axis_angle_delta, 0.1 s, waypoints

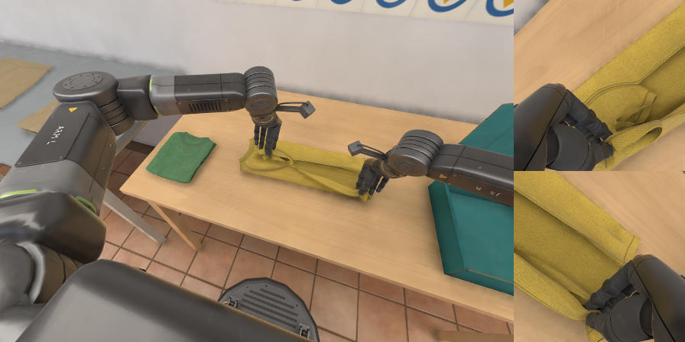R 477 -165 47, -28 1 -96, 96 0 -28, 0, tips 15 40 125, 23 51 126, 4 51 125, -13 47 122, -28 49 109. L 488 124 114, -28 0 -96, -96 0 28, 0, tips 14 -38 125, 22 -50 126, 5 -50 126, -12 -47 122, -27 -49 109. Base. Head 18 51. Camera 88 24 564, 56 20 -80, 32 -95 -2

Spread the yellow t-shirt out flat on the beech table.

right position: 0.9 0.0 -0.4; rotation: -0.13 0.99 0.00 3.7; thumb: 0.4 3.3 -1.7; index: -0.4 -1.9 -0.9; middle: 0.1 -0.9 -0.5; little: 0.0 0.0 0.0
left position: 2.9 0.0 -1.1; rotation: 0.39 0.92 -0.05 1.2; gripper: 0.0; thumb: 0.5 -3.4 -1.7; index: -0.3 1.9 -0.9; middle: 0.0 1.0 -0.5; ring: 0.0 0.0 0.0; little: 0.0 0.0 0.0
base: 0.0 0.0 0.0
